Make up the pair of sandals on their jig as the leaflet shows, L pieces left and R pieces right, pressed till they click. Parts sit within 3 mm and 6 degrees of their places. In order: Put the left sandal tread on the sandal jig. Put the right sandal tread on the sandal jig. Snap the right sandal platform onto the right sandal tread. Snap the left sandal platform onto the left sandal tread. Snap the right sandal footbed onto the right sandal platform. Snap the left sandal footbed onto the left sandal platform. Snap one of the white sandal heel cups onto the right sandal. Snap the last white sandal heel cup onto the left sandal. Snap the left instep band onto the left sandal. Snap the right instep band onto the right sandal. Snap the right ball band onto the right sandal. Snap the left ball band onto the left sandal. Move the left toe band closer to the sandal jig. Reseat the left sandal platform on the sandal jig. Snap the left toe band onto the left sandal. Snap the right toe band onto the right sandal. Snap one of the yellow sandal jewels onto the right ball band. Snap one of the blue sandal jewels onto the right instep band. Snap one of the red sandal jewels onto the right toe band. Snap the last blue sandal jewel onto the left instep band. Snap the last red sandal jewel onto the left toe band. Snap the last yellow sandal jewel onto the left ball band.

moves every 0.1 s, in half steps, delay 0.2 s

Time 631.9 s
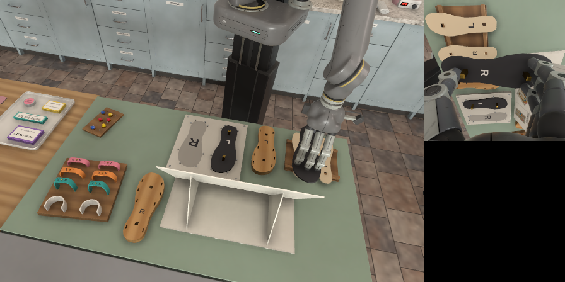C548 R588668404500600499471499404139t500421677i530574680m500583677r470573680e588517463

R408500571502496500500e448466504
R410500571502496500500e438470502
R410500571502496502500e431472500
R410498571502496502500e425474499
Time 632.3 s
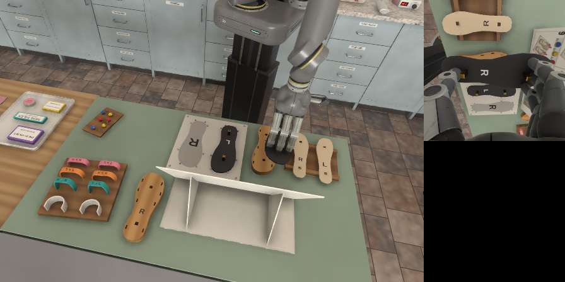C548 R568668420501600499474499403139t500421677i530574680m500583677r470573680e574509463

R411500567502496500500e421478498
R414502560502496500500e425488497
R418504550e425492497
R424508543500498500500e422498494
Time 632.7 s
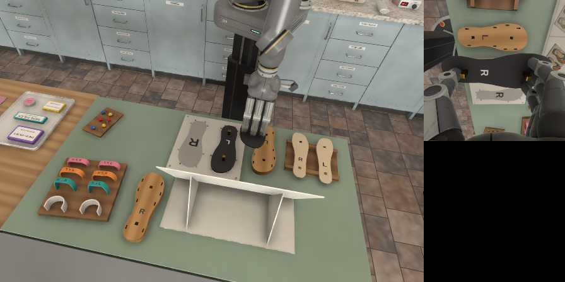C548 R548668436500600499478499403139t500421677i530574680m500583677r470573680e556504463

R425514538500498500500
R426516532502498500500
R427522520502498500500
R423536507
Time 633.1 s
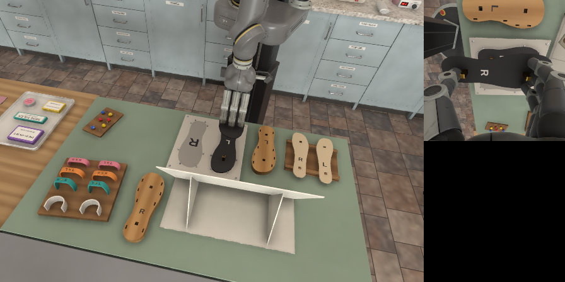C548 R531670445500600499480499402139t500421677i530574680m500583677r470573680e537504462

R422548494t500509501i500499500m500486503r500499500
R423558476500500500500
R428566463
R435568460
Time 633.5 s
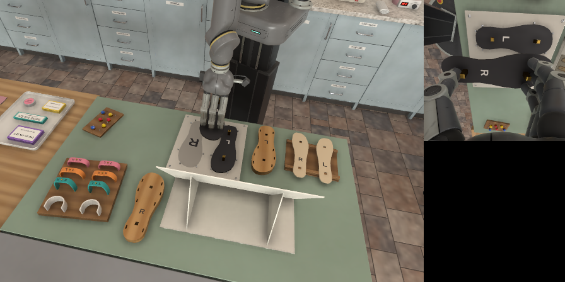C548 R513680445500600500481500402139t500421677i530573680m500583677r470573680e518514455

R444564464
R464552476
R482536488
R495516495
